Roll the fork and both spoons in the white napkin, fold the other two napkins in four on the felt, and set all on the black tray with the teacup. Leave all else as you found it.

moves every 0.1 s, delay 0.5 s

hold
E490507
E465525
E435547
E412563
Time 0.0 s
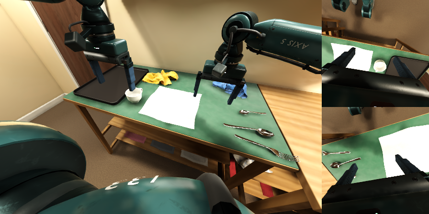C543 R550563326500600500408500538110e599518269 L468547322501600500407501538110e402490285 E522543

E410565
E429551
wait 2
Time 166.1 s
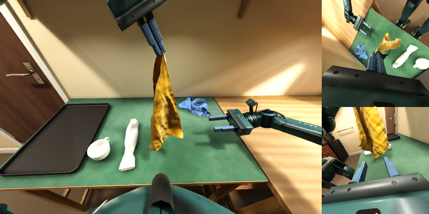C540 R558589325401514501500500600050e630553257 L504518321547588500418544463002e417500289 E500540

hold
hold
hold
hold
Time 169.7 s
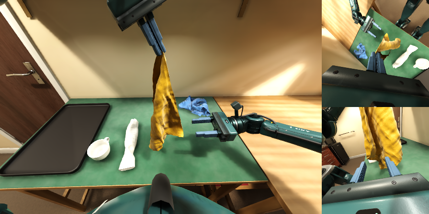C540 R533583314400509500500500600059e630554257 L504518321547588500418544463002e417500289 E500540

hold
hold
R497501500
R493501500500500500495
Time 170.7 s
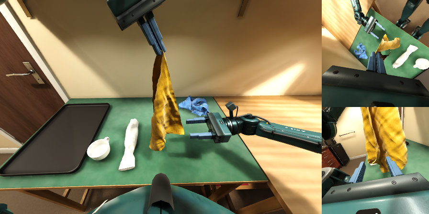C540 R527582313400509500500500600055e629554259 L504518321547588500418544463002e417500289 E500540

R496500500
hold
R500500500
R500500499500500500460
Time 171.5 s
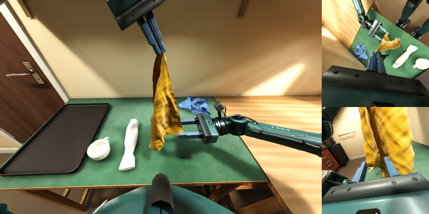C540 R518582313400509500500500600050e626556264 L504518321547588500418544463002e417500289 E500540

hold
hold
hold
hold
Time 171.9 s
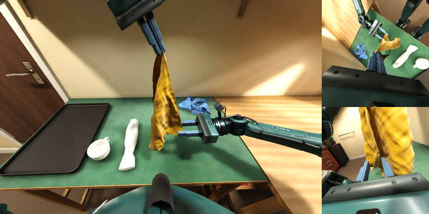C540 R518582313400509500500500600026e626556264 L504518321547588500418544463002e417500289 E500540

hold
hold
hold
hold
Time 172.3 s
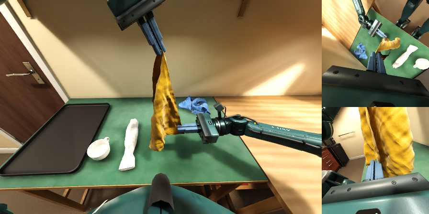C540 R518582313400509500500500600002e626556264 L504518321547588500418544463002e417500289 E500540

hold
hold
hold
hold
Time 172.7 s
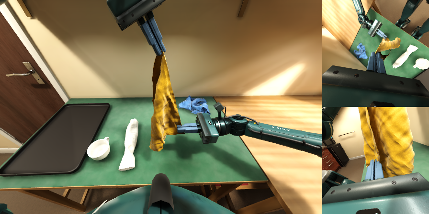C540 R518582313400509500500500600002e626556264 L504518321547588500418544463002e417500289 E500540

hold
hold
R503499501500500499500 L499500500500499500500
R506496502500500497500 L498500501499497500500
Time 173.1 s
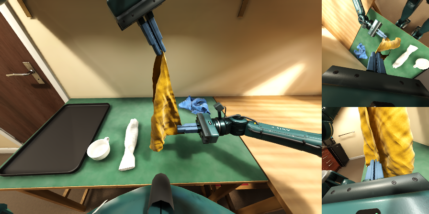C540 R518582313400509500500500600002e626556264 L504518321547588500418544463002e417500289 E500540

R511493503500500494500 L497501501497495501500
R516491504500500492500 L496501501496493501500
R520488505500500490500 L495501501495490501500
R521487505500500488500 L494501502494489500500
R522485505500500487500 L493501502494489500500
R522485506500500487500 L493502502494488500500
R520486506500500488500 L494502501495489501500
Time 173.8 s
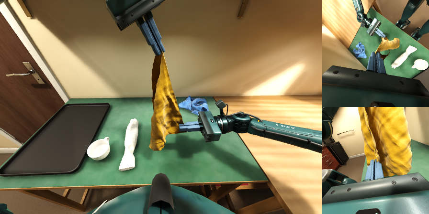C540 R522580314401515501501500600002e628551262 L503518321546589500420542457002e417500289 E500540

R518486505500500489500e502484497 L494502502495489501500e499498499
R516487505500500489500 L494502502495490500500e496497496
R515487505500500490500 L494503501495491500500
R514487504499500490500 L495504501496491500500
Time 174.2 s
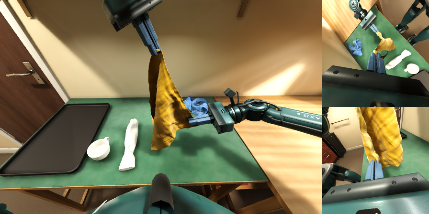C540 R532574316406533501501500600002e631543258 L500519322546589499428537441002e415500288 E500540

R514486504500500490500 L495506502496491500500
R513486504500499490500 L495506502495491500500
R512487504500499491500 L495507501495491500500
R511487504500500491500 L495508501495491501500
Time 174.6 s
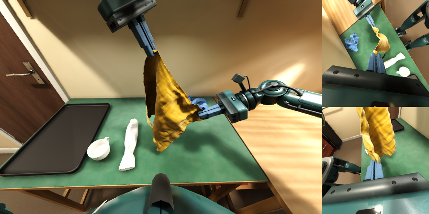C540 R539568318413549501501500600002e632537257 L498520323545589500439531427002e413499287 E500540

R510486504500500490500 L495508501496491501500
R507485503500500490500 L495507502496491501500
R506485504500500490500 L494507502496490500500
R505484504500500489500 L494508502495490500500
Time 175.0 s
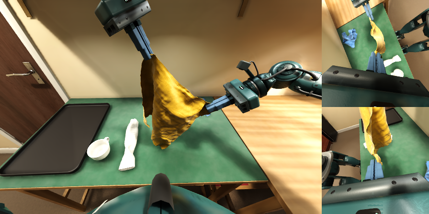C540 R546562320421561500500500600002e631533258 L496522324545589499449525417002e411500286 E500540

R503483505500500489500 L494509502495489501500
R502481505500500488500 L494511502495488501500e496498496
R503480505500500487500 L493512501495488501500
R502479505500500487500e486477512 L493511501494488501500
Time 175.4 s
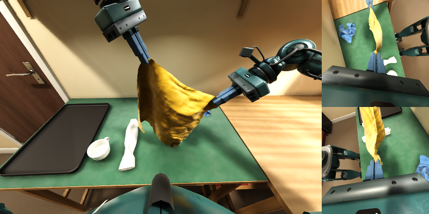C540 R550556321431572500501500600002e629528260 L493526324544590500461519410002e409500285 E500540

R502480505500500487500 L493511502494488501500
R502482504500499489500 L494510502495490500500
R501485504500499491500 L495509502496491500500
R501489503500500493500 L497507501497493500500
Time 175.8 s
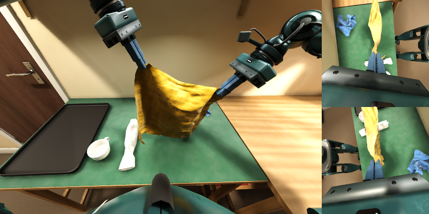C540 R551547323445583500501500600002e625521266 L491530325543590500478511403002e407500284 E500540

R501493502500500495500 L498504500498496500500
L499501500
R500499500
L500500500
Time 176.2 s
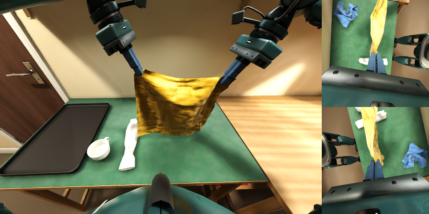C540 R552539325460592500500500600002e618512271 L488535326542591500494502400002e405502283 E500540

hold
hold
hold
hold
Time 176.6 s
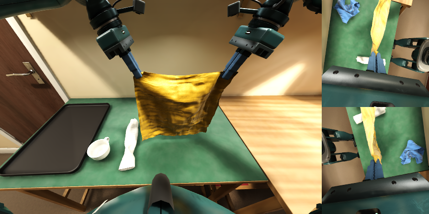C540 R552536326466594500500500600002e617510272 L487536326542591499499500400002e404502283 E500540

hold
hold
hold
hold
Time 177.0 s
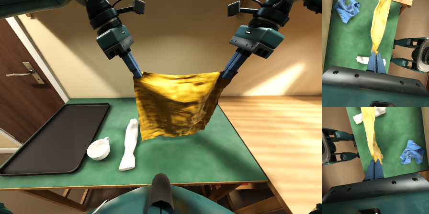C540 R552536326466594500500500600002e617510272 L487536326542591499499500400002e404502283 E500540

hold
hold
hold
hold
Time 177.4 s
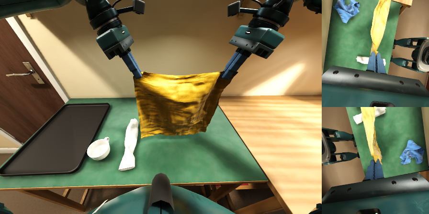C540 R552536326466594500500500600002e617510272 L487536326542591499499500400002e404502283 E500540

hold
hold
hold
hold
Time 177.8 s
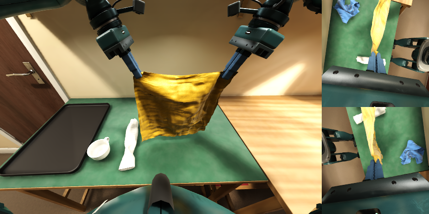C540 R552536326466594500500500600002e617510272 L487536326542591499499500400002e404502283 E500540

hold
hold
R500501496 L500501496
R500502490 L500502490
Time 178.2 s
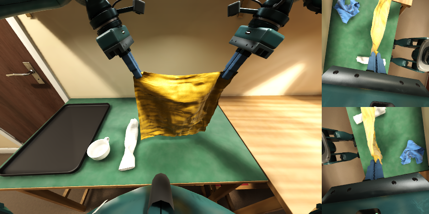C540 R552536326466594500500500600002e617510272 L487536326542591499499500400002e404502283 E500540

R501502481 L500502482
R501503474 L500503475
R501505469 L499506469
R501506466e514505480 L499507466e486498485
R501507465e514505479 L499507465
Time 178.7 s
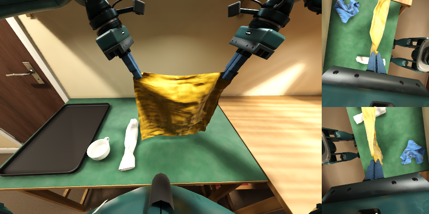C540 R552537324466594500500500600002e618511271 L487537324542591500499500400002e403502282 E500540

R501508465 L500508465
R500509468 L500509468
R500509473 L499509473
R501510480 L499509480
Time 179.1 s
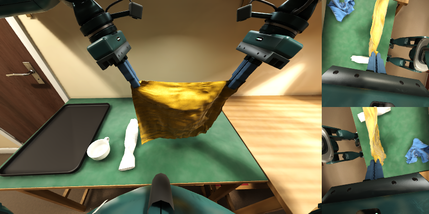C540 R553539311466594500500500600002e624513263 L487539311542591500499500400002e398502277 E500540

R501510488 L500510488
R500511497 L500511497
R500511504500500499500 L500512504
R500513509 L500514509
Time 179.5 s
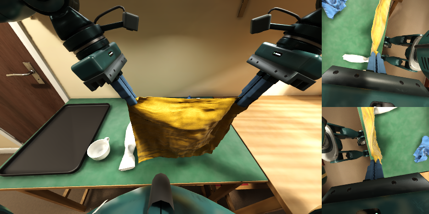C540 R553543297466594500500500600002e629518256 L486543297542591500499500400002e393502272 E500540

R500515512500500498500 L500515513500500501500
R500517516500500498500 L500516516
R500517518500500498500 L499517518500499502500
R500517519500500498500e495498510 L499518519501499502500
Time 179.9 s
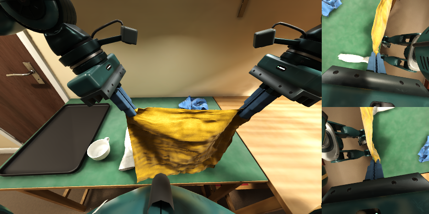C540 R553548295466594500500500600002e630520254 L486548295542591499499500400002e392504272 E500540

R500517518501500498500e495498509 L500518518501500502500
R500517518501501498500e495500510 L500517518e507503509
R500518519e494501512 L500517520500500501500e507503509
R500518522500500499500 L499517522500500502500
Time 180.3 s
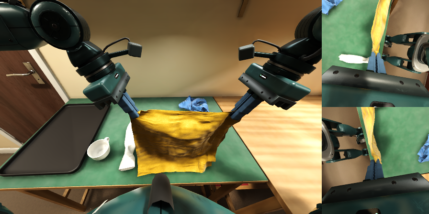C540 R553555301469595499500501600002e629521258 L486555301540591499499500400002e393506276 E500540

R500518523500500498500 L499519523500500502500
R500518524 L500519523500500502500
R500519524501500498500 L500519523
R500519524 L500519524500500502500
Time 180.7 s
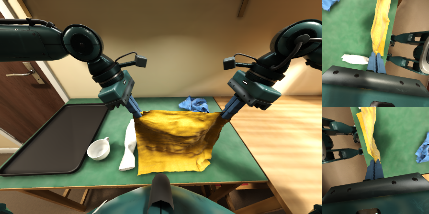C540 R553563309472596500501500600002e626520263 L486563310539592500499500400002e396508280 E500540

R500518523500500499500 L499518524
R500517522500500499500 L499517523
R500517522 L499517522501499501500
R500516521 L500516521
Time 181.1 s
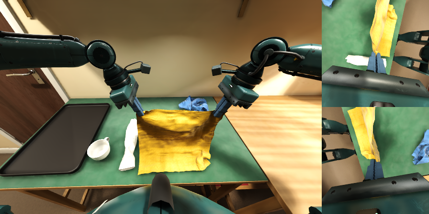C540 R553571320474597500501500600002e623522270 L486571320536593499499500400002e400512286 E500540

R500517521e490503512 L500516521500500500500e510507509
R500517521 L500517521
R500517522 L500517522
R500517522 L500517522
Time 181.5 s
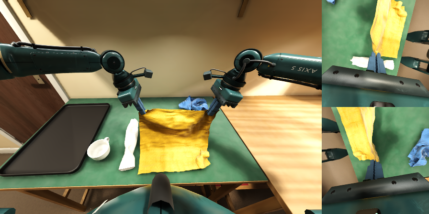C540 R553579330476597500501500600002e618524276 L486579330534594500499500400002e405516291 E500540

R500517521 L500516521
R500516520 L500515520
R500514519 L500514519
R500512516 L500512516
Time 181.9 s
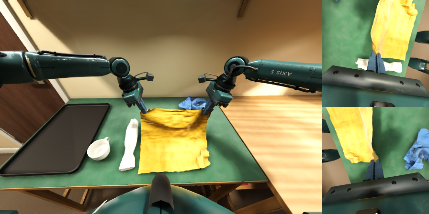C540 R553586340476597500501500600002e614526282 L486587340534594499499500400002e409521295 E500540

R500510513 L500510513
R500507510 L500507509
R500504506 L500504506
hold
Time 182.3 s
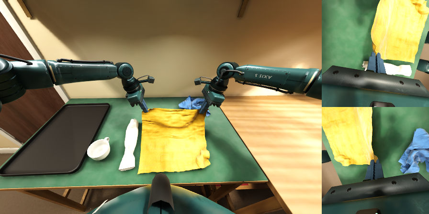C540 R553594350476597500501500600002e609530287 L486594350535594499499500400002e414526299 E500540

R500500500 L500501500
hold
hold
R500500500
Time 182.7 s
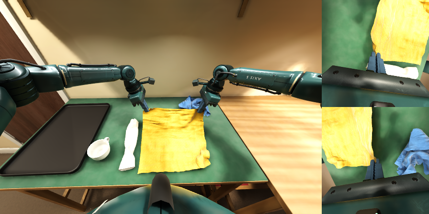C540 R553597353476597500501500600002e606532290 L487597354535594500500500400002e417529300 E500540

hold
R500500502 L500500502501500500500
R500500505501500500500 L500500505
R499500508502500500500 L499500508502499500500
R499500511503501500500 L499500510503499500500
R500500513504501500500 L499499513504499500500
R500500514505501500500 L500499515504498501500e506497501
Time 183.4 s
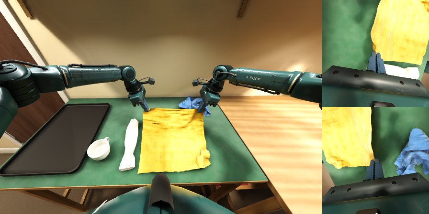C540 R553597353476597500501500600002e605532290 L487597354535594500500500400002e417530300 E500540

R500501515505501500500 L500500515504498501500e507498502
R499501514504501500500 L500500515504499500500e505500501
R499500514504501500500 L499500514504499500500
R500500512504501500500 L499500511504499500500
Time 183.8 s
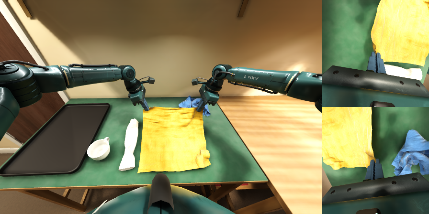C540 R553597357476597504501497600002e604532291 L486597357535594504501504400002e418530301 E500540

R500500508 L500500508503499500500
R499500505502501500500 L500500506
hold
R501499501
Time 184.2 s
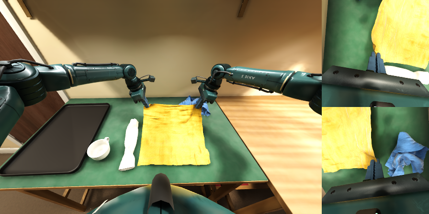C540 R553597364476596510503490599002e602533293 L486597364534593510503510401002e421530302 E500540

hold
R500500500
hold
hold
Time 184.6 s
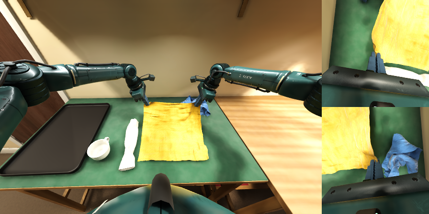C540 R553597367476596514504486599002e601533293 L486597367534593514504513401002e422530302 E500540

R500500500
hold
L500499499
R500498497 L500498496
R500496492e506493495 L499497493501499500500
R499494486501500500500 L499495487502499500500
R499493482502500500500 L499493482502499500500
R499492479503501500500 L499492479502499500500
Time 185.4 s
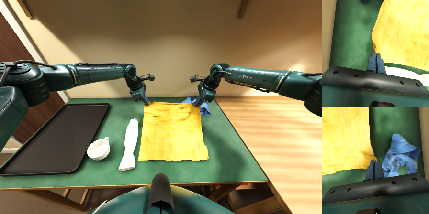C540 R553597367476596514504486599002e601533293 L486597367534593514504513401002e422530302 E500540

R499492477503501500500 L499493477502499500500
R499494477503501500500 L498494477503499500500e485486490
R499496477503501500500 L498496477503499500500e486487490
R499498477503501500500 L499499478503499500500e489488491
